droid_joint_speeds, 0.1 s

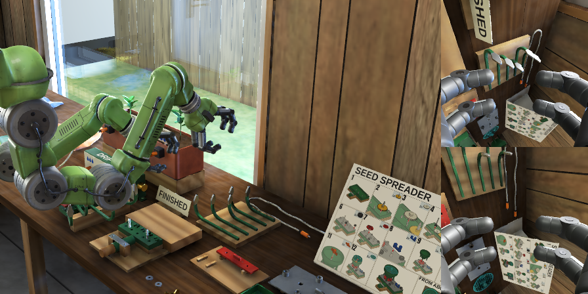R joints 11 5 55 90 123 144 116, 589 -288 1156, 63 -13 -76, 77 -3 64, 41, tips 19 -28 131, 18 29 131, -18 29 131, -18 -29 131. L joints -30 -11 59 76 152 94 -3, 570 -78 1023, 61 -36 -71, 77 6 64, 41, tips 18 28 130, 18 -29 130, -18 -29 130, -18 29 131. Torso joints 728. Base. Camera -491 -1395 1798, 64 66 -40, 72 -69 2

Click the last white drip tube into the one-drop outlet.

[-0.08, -0.04, 0.06, 0.00, -0.10, 0.04, -0.01, 0.67, 0.000, 0.000, 0.000, 0.000, 0.000, 0.000, 0.000, 0.000, 0.000, 0.000, 0.000, 0.000, 0.05, -0.07, 0.02, 0.07, 0.04, 0.01, -0.04, 0.67, 0.000, 0.000, 0.000, 0.000, 0.000, 0.000, 0.000, 0.000, 0.000, 0.000, 0.000, 0.000, 0.000, 0.123, -0.156, 0.00]
